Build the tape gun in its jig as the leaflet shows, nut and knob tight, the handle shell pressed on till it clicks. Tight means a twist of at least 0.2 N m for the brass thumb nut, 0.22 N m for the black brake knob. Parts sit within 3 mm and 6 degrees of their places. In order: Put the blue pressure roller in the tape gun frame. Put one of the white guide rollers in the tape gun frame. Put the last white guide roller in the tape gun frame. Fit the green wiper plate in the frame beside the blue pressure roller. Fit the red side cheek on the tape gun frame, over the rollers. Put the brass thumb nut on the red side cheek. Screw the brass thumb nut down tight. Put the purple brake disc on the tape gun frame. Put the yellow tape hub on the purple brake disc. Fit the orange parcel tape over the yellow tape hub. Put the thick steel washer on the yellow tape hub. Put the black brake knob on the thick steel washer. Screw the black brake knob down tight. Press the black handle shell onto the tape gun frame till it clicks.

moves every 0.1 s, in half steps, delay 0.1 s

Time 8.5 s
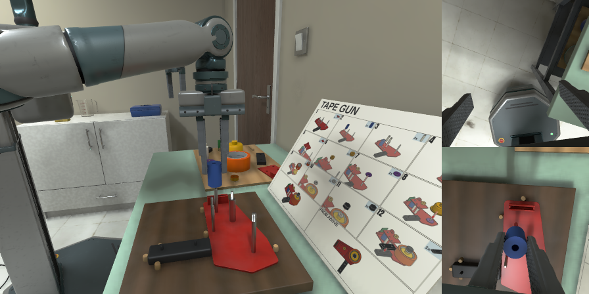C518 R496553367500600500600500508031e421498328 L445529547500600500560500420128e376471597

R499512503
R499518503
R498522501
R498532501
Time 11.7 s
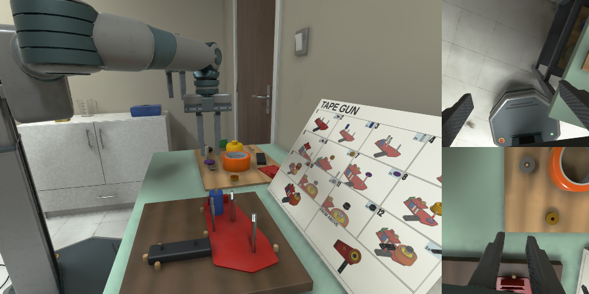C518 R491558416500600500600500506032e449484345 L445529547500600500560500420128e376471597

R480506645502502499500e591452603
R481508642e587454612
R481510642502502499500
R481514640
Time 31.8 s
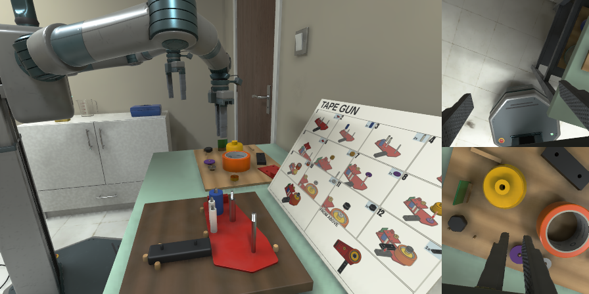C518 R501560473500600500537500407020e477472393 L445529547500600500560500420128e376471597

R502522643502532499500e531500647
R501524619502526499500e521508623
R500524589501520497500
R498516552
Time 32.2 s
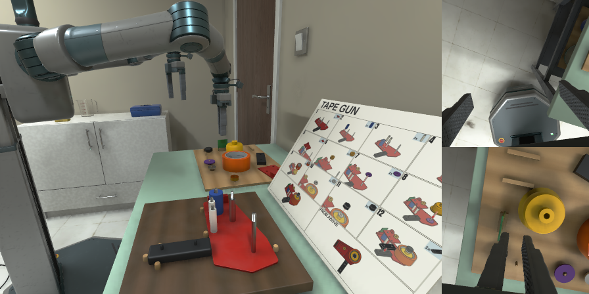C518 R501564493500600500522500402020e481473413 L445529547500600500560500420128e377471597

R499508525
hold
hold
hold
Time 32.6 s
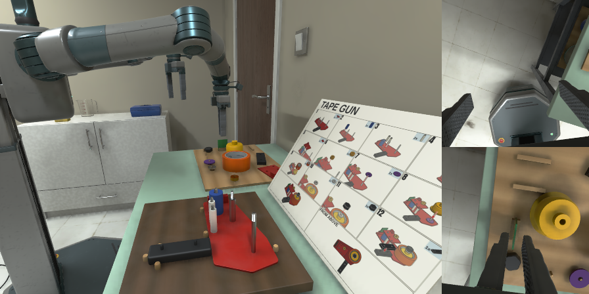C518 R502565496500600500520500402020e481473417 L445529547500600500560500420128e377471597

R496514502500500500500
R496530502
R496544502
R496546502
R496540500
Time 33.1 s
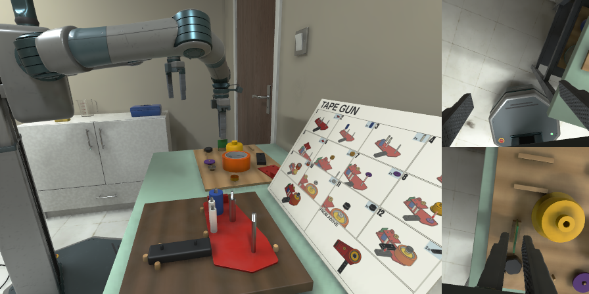C518 R501571497500600500520500402020e482477418 L445529547500600500560500420128e376471597

R496530500500500500500
hold
R497508499
hold
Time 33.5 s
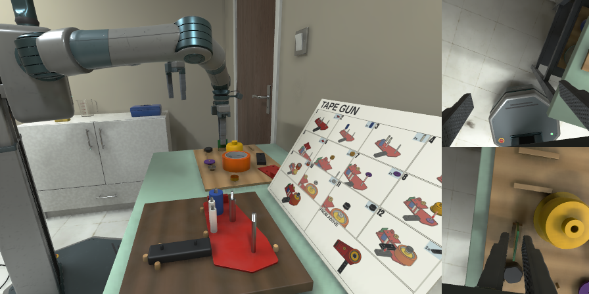C518 R501576497500600500520500402020e482479418 L445529547500600500560500420128e377471597

R498498501500500500480
hold
hold
hold
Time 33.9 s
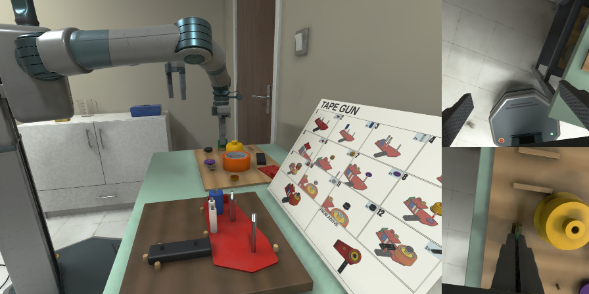C518 R501576497500600500520500402002e482479419 L445529547500600500560500420128e377471597

R497494499
R497482499
R497464499
R498442501
R496426497
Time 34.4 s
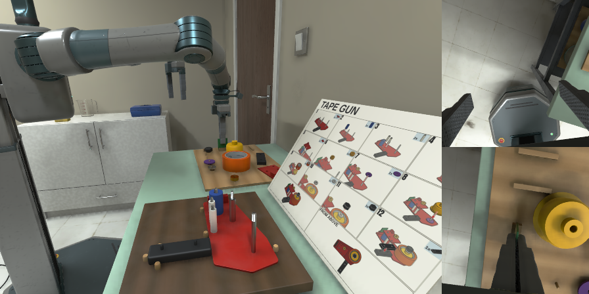C518 R501573497500600500520500402002e482477418 L445529547500600500560500420128e377471597

R496424478
R495430452
R495446416e487474422
R493458388500502500500e480484394
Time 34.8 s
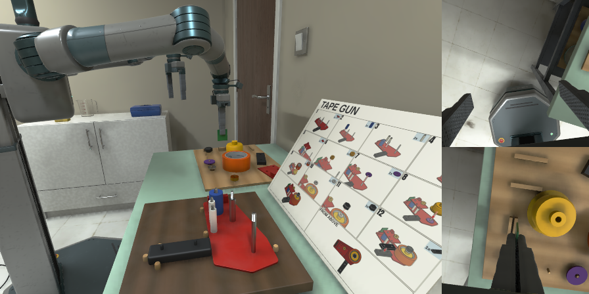C518 R501561492500600500520500402002e480472410 L445529547500600500560500420128e377471597

R492472368e473492380
R491480360e467500376
R490488358
R491490360498502501500
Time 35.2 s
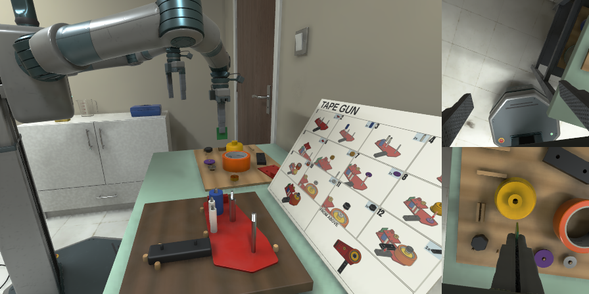C518 R501557471500600501519501402002e475471388 L445529547500600500560500420128e376471597

R490494358
R490496358
R490500358
R490500358
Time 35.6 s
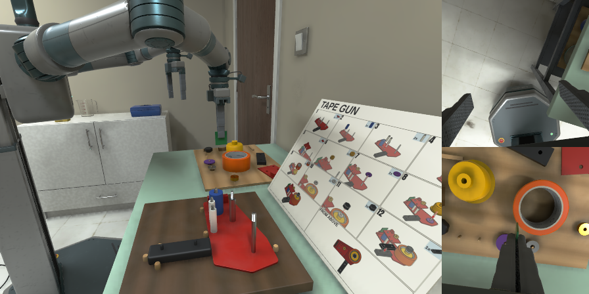C518 R500556448500600500518500402002e466475367 L445529547500600500560500420128e376471597

R493502359498502501500
R493504359
R490506358
R490508358
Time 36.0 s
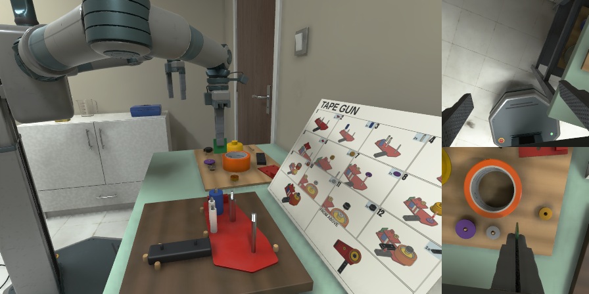C518 R499557425500600501518501402002e453482350 L445529547500600500560500420128e376471597

R490510358
R492510358500502500500
R492514358
R492516362e421540447
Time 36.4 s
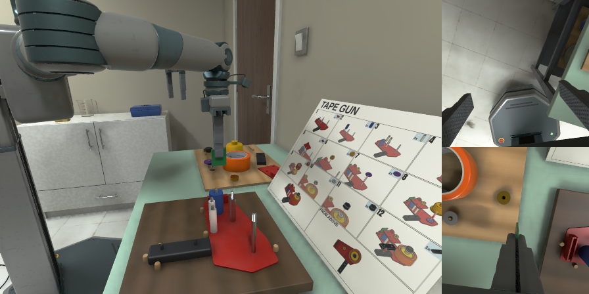C518 R498559402500600501517501401002e438489337 L445529547500600500560500420128e376471597

R491518376497502499500e431542458
R494520394e445534469
R493518426
R495514452
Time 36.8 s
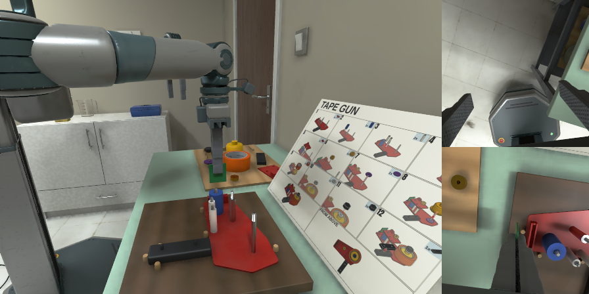C518 R497562382500600500516501401002e428495331 L445529547500600500560500420128e376471597

hold
R497502490
hold
hold
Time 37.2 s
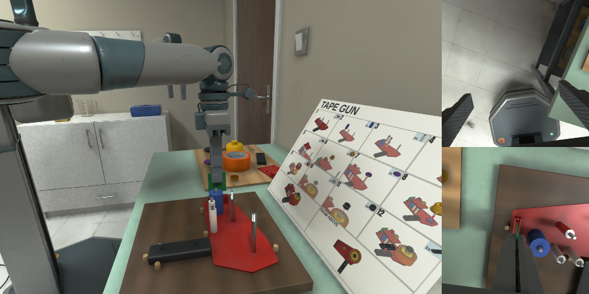C518 R497564377500600500516500401002e426496330 L445529547500600500560500420128e376471597

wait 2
R498502501
R498506501
R497510499
R497512499
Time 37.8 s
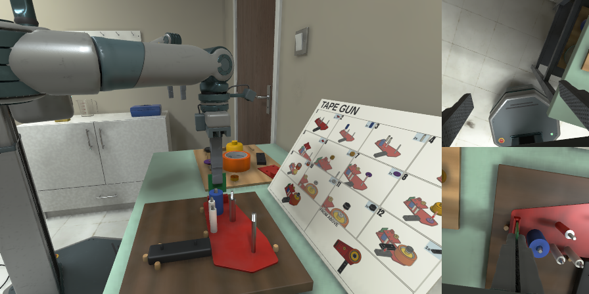C518 R497565377500600500516500401002e426495330 L445529547500600500560500420128e376471597

R497512499502500499500
R498512501
R496512502
R496512502
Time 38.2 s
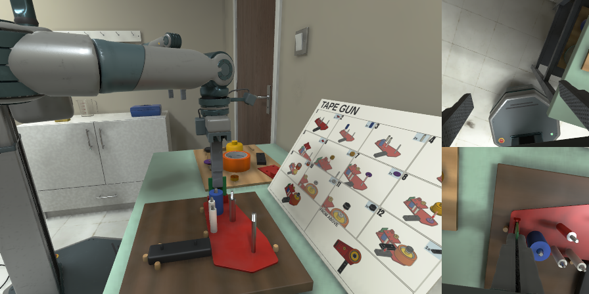C518 R497567377500600500516500401002e426495330 L445529547500600500560500420128e376471597

R496512502
R498512501
R497512499
R497512499
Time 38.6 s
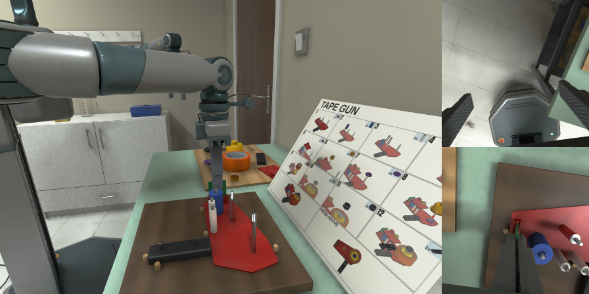C518 R497570377500600501516501401002e426495330 L445529547500600500560500420128e376471597

hold
hold
R498500501
hold
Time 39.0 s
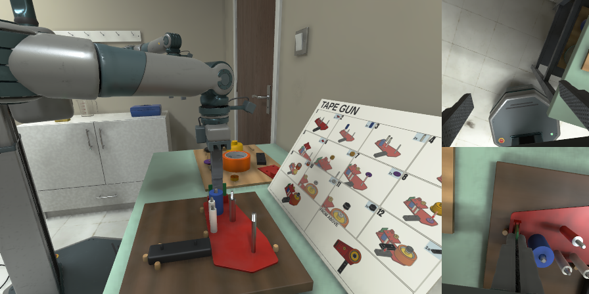C518 R497571377500600501516501401002e426495330 L445529547500600500560500420128e376471597

hold
hold
R496496500500500500511
hold
hold
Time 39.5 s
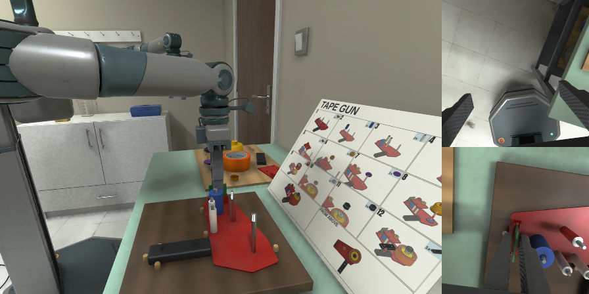C518 R497571377500600501516501401013e426495330 L445529547500600500560500420128e376471597

R498498501
R498492501
R498480501
R498464501
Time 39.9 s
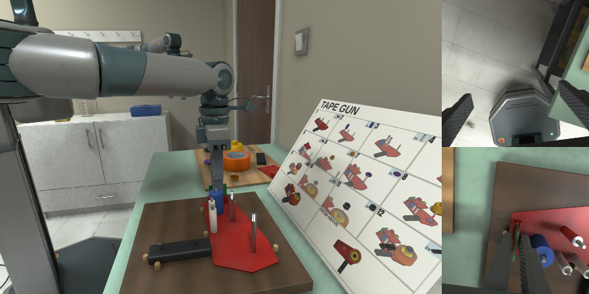C518 R497571377500600501516501401013e426495330 L445529547500600500560500420128e376471597

R498448501
R503440507500488500500e512502507
R517442521500464500500
R532454535500440500500
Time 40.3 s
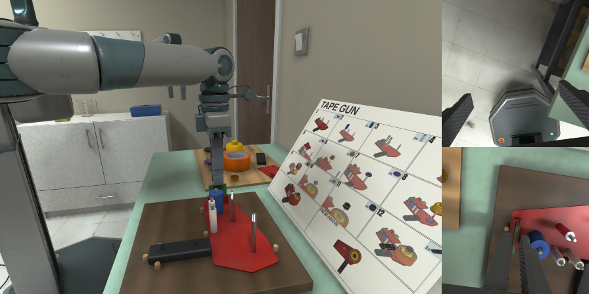C518 R498562378500600501523501403013e427495330 L445528547500600500560500420128e376471597

R548468550500422500500
R557480559498412501500
R562488565500408500500
R563494567499406498517
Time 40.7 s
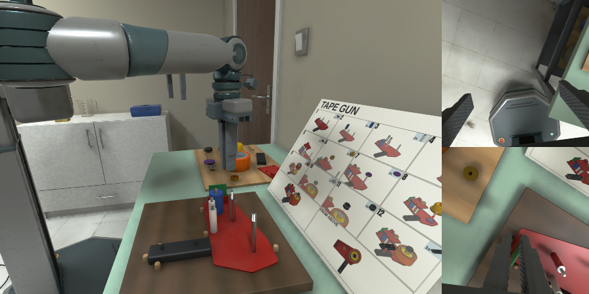C518 R507559387499600500564501423013e438489337 L445529547500600500560500420128e376471597

R563500567499406498500
R563504567499404498500
R565508566500404500500
R563510567502406499500
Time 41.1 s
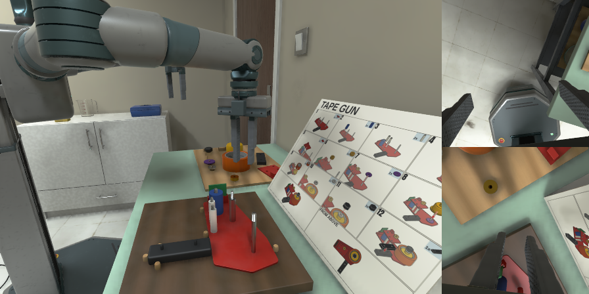C518 R518559398499600500594501467030e450484347 L445529547500600500560500420128e376471597

R565512566502406499500e568472578
R563518567502408499500e569472584
R569522569501412497500
R571532575501428497500
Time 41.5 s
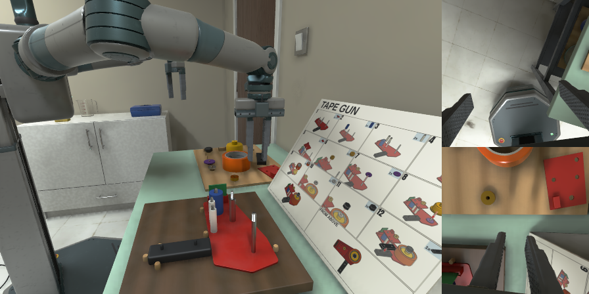C518 R529563409499600500598501518030e461479360 L445529547500600500560500420128e376471597

R575546577499452498500
R568556572
R550558554
R530548535501498497500
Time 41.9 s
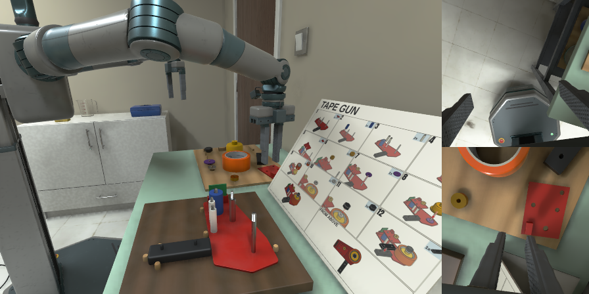C518 R540571420499600499592501538030e471480376 L445529547500600500560500420128e376471597

R514528515
hold
hold
hold
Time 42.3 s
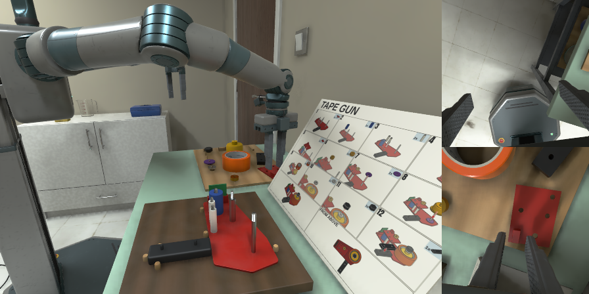C518 R542575422500600500592500538030e473482379 L445528547500600500560500420128e376471597

hold
R496512502
R496526502
R496536502
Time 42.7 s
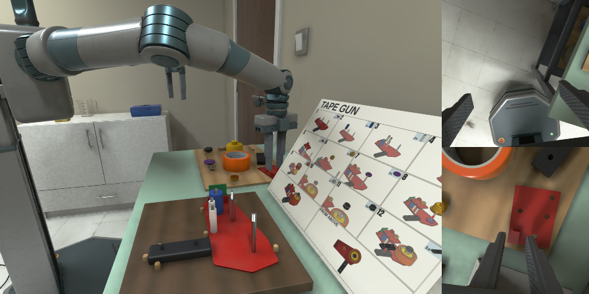C518 R542577423500600500592500538030e473483380 L445529547500600500560500420128e376471597

R498536501
R498524501
hold
hold
